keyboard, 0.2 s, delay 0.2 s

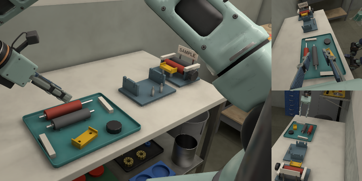R -191 367 603, 51 72 46, 69 -2 -73, 49. Camera 517, 4 50 87, 100 -7 0

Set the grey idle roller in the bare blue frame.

> f10 w5
